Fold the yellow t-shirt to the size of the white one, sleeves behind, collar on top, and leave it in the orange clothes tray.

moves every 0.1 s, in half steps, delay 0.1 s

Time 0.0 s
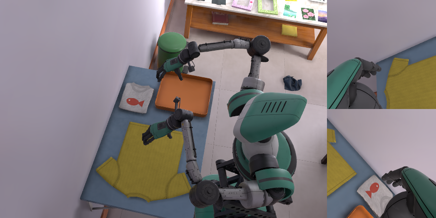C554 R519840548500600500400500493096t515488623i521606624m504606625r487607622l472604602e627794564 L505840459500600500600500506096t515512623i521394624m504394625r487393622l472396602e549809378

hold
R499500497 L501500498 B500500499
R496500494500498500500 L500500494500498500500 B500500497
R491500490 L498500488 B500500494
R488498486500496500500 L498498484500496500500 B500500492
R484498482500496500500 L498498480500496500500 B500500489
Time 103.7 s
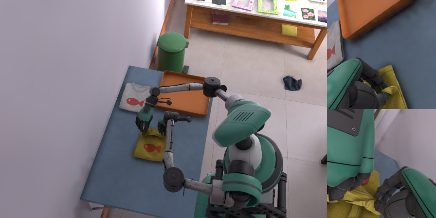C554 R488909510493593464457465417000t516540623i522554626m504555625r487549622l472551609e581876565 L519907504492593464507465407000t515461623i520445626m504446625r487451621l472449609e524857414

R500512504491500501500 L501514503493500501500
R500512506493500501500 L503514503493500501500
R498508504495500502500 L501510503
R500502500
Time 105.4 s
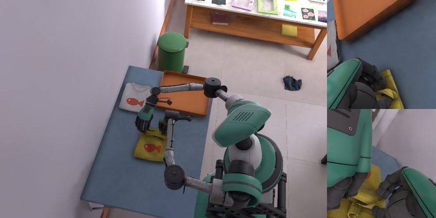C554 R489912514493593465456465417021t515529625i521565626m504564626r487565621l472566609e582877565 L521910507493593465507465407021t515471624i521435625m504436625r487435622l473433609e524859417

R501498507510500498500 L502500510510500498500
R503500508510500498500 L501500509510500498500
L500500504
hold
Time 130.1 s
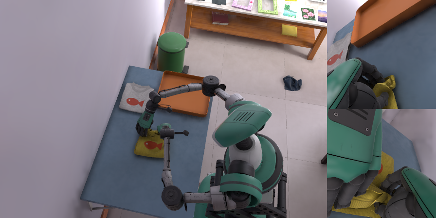C554 R490918512497600495455494411010t517540620i521563624m504567624r488565622l473567610e578872564 L519916506500600498506498400012t515462621i520436624m504433624r487435621l472433609e523871398

Rt500503500r500498500l500498500 L501510498t501494499i500506499m500504500r500503500l500503500
Rt499500500i500496500r500498500 Lt501498500i500504500m500503500
Rt499498501i500498500m500498500r500498500l500498500 Lt501501500i500502500m500502500
Rt499497501i500499500 Lt501502501r500502500l500501500
Rt499496501 Lt500503501i500501500m500502501
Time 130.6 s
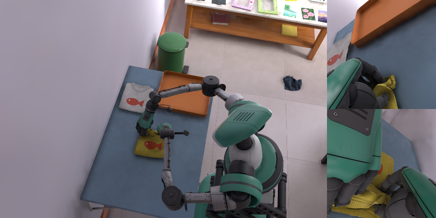C554 R490918512497600495455494411012t516537622i521563624m504565624r488561622l472563610e578872564 L519916506500600499506499400014t515464622i521436625m504434624r487439622l472437609e523871398

Rt499496501i500500501m500499500 Lt500503501m500501501
Rt499497501i500501501m500500501 Lt500503501i500500501
Rt499498501 Ll500501500
Rm500499501r500499500l500499500 Lt501502501
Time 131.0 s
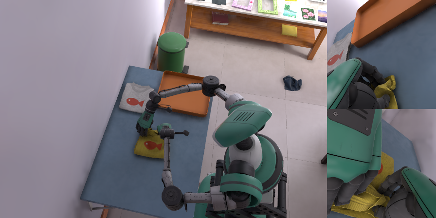C554 R490918512497600495455494411017t515532623i521563625m504565625r488560622l472562610e578872564 L520916506500600499506499400017t514467623i521436625m504435625r487440622l472438609e523871398

Rt500499500 Lr500501500
Rr500499500
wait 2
Rt500504500i500499500m500498500 Lt501498500i500501499m500502500
Rt501511498i500495499m500496499 L500510500t501491497i500505498m500504499
R501510503t501518494i500491497m500494498 Lt502483494i500509497m500506498
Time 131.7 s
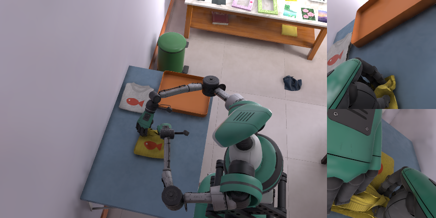C554 R490917512497600495455494411016t516532624i521562625m504564625r488559622l472561610e578872564 L519916506500600499506499400016t515467623i521437625m504435625r487441622l472438609e523871398

Rt502519493i500489497m500493498r500499500l500499500 Lt503481493i500510497m500506498
R500508504r500498500l500498500 L501508498
Lm500505499l500501500
Rt501514494m500494498 Li499510497
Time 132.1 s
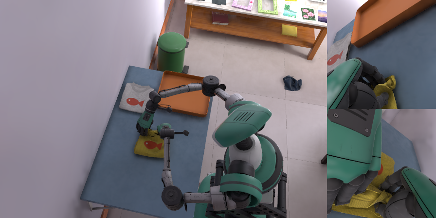C554 R490917512497600495455495411007t516540622i521560625m504562624r488558622l472560610e578872564 L519916506500600498506498400009t515462622i521438625m504437624r487441622l472438609e523871398

R499510502t501515494i499489496r500499500l500499500 Lm500505499r500501500
hold
Rr500499500 Lt503485495i500510497m500506499l500501500
Rl500499500
Li500511497r500501500
Lt503484494m501506498r500502500l501501500
Li500512496m501507498
Ll500501500
hold
Lt503483493r500502499l500501500
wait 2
R499502502503500499500 L501502498
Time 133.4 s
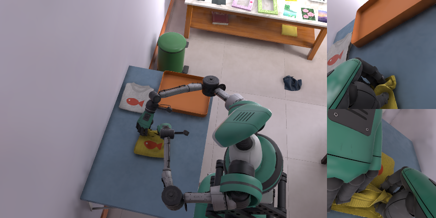C554 R490917512497600495455495411006t516540622i521560625m504561624r488557622l472558610e578872564 L519916506500600498506498400008t515462622i521439625m504438625r487443622l472442609e523871398

R500494500 L502496496
R499486497503500497500 L500488496
R498478495503500497500 L500478494500500500500
R498472495503500497500 L500472494
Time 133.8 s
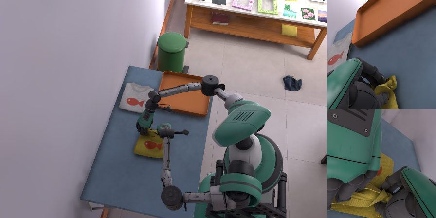C554 R490915512498600497455497411005t516540622i521560625m504560624r488556622l472558610e578872564 L519914505500600498506498400008t515462622i522439625m504439625r487443622l473442609e523871398

R500472496 L500472494502500501500
R500472496503500499500 L500474496
R498474495503500499500 L500476496501500498500
R498478495503500499500 L500478496
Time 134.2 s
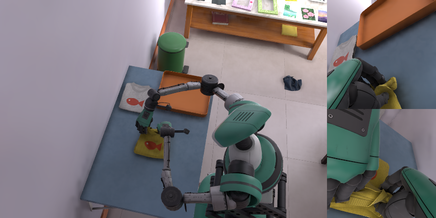C554 R489910511500600499455499411005t516540622i521560625m504560624r488556622l472558610e576869563 L519909504500600499506499400007t515462623i522439625m504440625r487443622l473442609e523869396

R500482496503500499500 L499482497
L501490498
L502496501
R500500500
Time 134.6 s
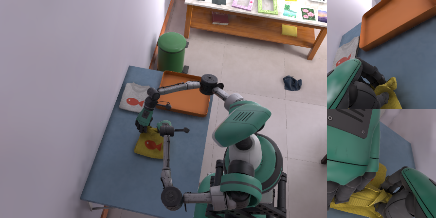C554 R489907511500600500455500411005t516540622i521560625m504560624r488556622l472558610e575868563 L519906503500600499506499400007t515462623i522439625m504440625r487443622l473442609e523867396

hold
hold
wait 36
R499486491 L499486491502500501500
R496474483 L497474481
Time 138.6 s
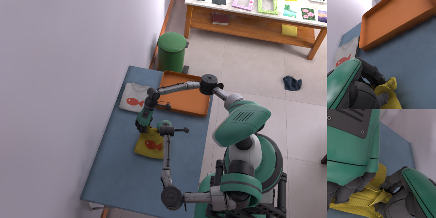C554 R489907511500600500455500411005t516540622i521560625m504560624r488556622l472558610e575868563 L519906504501600499506499400007t515462623i522439625m504440625r487443622l473442609e523867396

R497466477m500495499r500499500 L497466477
R496466479 L498466480
R497466481 L497466481
R497466481t502516494i500489496m501495498 L496468483
